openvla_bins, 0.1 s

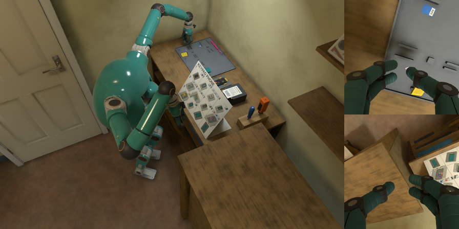R 45 33 1250, 29 59 76, 1 -79 61, 22, tips 0 -20 145, 12 19 146, -12 19 147. L 124 -594 2116, 2 57 82, 63 63 -45, 13, tips 0 16 146, 12 -15 146, -12 -15 146. Base. Camera 2275, -3 -58 -82

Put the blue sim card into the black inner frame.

128 128 128 128 128 128 45 128 128 128 128 128 128 128 128 128 128 128 128 128 128 128 27 128 128 128 128 128 128 128 128 128 127 135 125
